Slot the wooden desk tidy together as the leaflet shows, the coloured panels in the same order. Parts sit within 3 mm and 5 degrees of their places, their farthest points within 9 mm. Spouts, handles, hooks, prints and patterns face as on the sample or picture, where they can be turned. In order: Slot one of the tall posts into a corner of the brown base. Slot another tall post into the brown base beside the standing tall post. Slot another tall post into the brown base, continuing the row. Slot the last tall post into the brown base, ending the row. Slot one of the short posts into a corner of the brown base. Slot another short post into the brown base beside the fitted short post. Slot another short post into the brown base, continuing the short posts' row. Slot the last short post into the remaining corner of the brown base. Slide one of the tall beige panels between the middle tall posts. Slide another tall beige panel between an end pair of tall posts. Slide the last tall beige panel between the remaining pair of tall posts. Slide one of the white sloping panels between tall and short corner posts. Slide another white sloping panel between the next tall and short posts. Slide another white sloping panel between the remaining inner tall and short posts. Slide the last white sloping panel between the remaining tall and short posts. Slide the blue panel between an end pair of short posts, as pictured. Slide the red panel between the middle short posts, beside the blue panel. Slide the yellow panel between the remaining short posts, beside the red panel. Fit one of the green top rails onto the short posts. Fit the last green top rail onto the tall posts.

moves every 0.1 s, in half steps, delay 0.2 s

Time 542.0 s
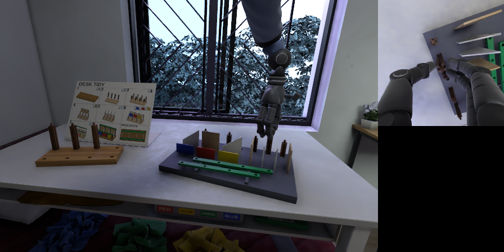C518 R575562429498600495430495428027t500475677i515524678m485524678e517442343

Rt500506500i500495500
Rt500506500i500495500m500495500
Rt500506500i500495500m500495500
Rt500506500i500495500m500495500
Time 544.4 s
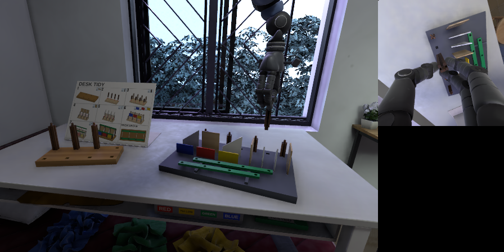C518 R564529428499600495432496427005t500484676i515518678m485506676e519422335

R390492495498492501500
R387506495498492501500
R385512496500492503500
R383514496500492503500
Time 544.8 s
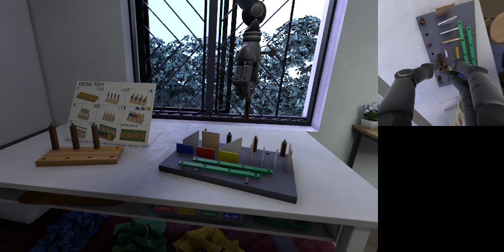C518 R542528427500600494437496423005t500484676i515518678m485506676e522417327

R384516495500492503500i500494498
R385516496498492501500e497504508
R385514496498492501500e493502514
R384514498500492503500e492504518
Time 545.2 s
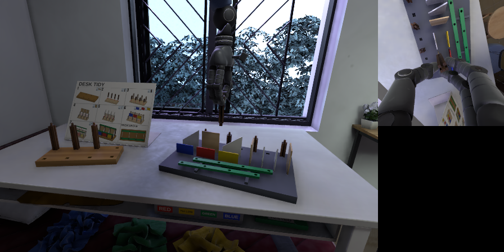C518 R521531427500600494441495419005t500484676i515518678m485506676e523417326

R387514495500492503500
R388514497501492502500
R388514497500492500500
R387516495498492501500e482508537
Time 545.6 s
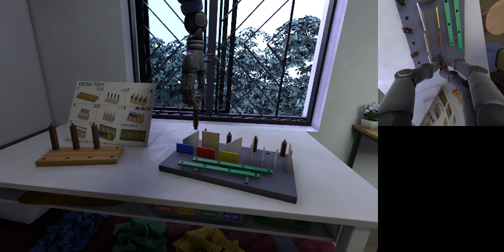C518 R495535426501600494446496416005t500484676i515518678m485506676e521417329

R387514498498492501500e479506540
R387514501500492503500e477506541
R388514502500492503500
R388514505500492500500
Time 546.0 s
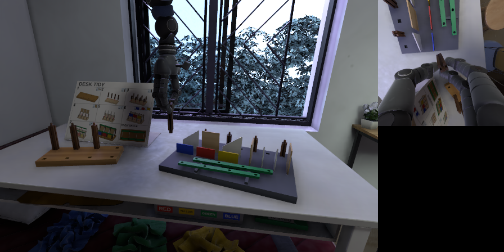C518 R474538426501600494451495413005t500484676i515518678m485506676e516417337

R387514508500492500500
R388514515501492502500e458512561
R391514521500492503500e450508565
R395516528498492501500
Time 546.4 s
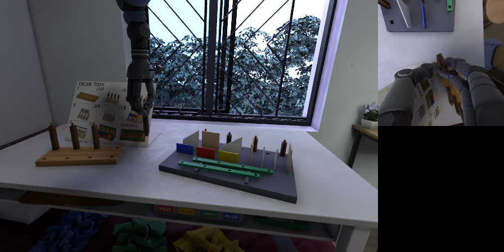C518 R448543428502600494457495410005t500484676i515518678m485506676e508419349

R397520537500492500500
R410528536500492500500
R426538527501494502500
R450542519501496502500
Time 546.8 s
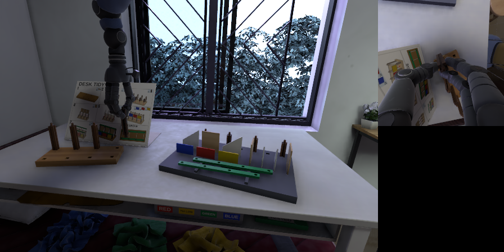C518 R428548435502600493462494408005t500484676i515518678m485506676e495422364

R471542509
R486532505
R494520500
R496508498e495502504
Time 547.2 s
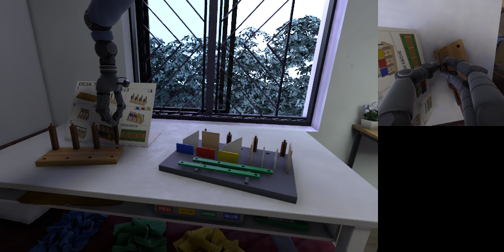C518 R423556438502600493463494407005t500484676i515518678m485506676e490428370

Re498498501
hold
R499496498t500503499i500493497
hold
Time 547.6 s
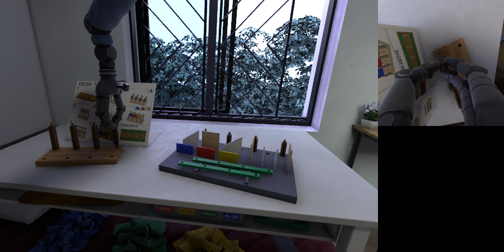C518 R423557438502600494463495407005t500484676i515518678m485506676e490428371

hold
R500496500
hold
hold
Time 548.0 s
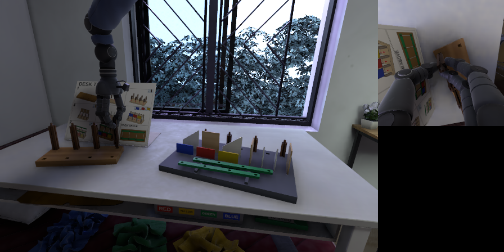C518 R423557438501600494463495407005t500484676i515517678m485506676e490428371

R497498500
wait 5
R499502498
R497506500498502501500
R497508500
